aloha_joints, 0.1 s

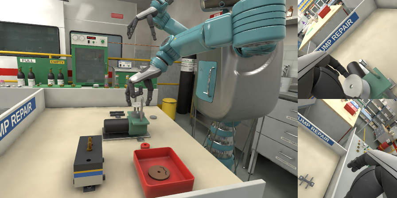R joints 128 21 -83 106 -96 96 -96, 465 -33 368, 0 0 -100, 100 0 0, 96, tips 15 -12 123, 21 106 124, 4 106 125. L joints 102 56 -104 128 46 -77 89, 487 226 118, 0 0 -100, -99 -16 0, 32, tips 15 -14 124, 15 -78 126, 6 -45 63. Torso joints 264. Base. Camera 535 834 284, -13 -96 -24, -99 12 6
[1.784, 0.976, -1.814, 2.230, 0.810, -1.343, 1.558, 0.33, 0.015, -0.014, 0.124, 0.015, -0.078, 0.126, 0.006, -0.045, 0.063, 2.241, 0.362, -1.443, 1.845, -1.674, 1.681, -1.672, 1.00, 0.015, -0.012, 0.123, 0.021, 0.106, 0.124, 0.004, 0.106, 0.125, 0.264, 0.000, 0.000, 0.000]

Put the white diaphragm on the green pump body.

[1.773, 0.971, -1.817, 2.224, 0.798, -1.339, 1.564, 0.17, 0.016, -0.025, 0.123, 0.016, -0.068, 0.125, 0.006, -0.045, 0.063, 2.241, 0.362, -1.444, 1.845, -1.674, 1.680, -1.672, 1.00, 0.015, -0.012, 0.123, 0.021, 0.106, 0.124, 0.004, 0.106, 0.125, 0.264, 0.000, 0.000, 0.000]
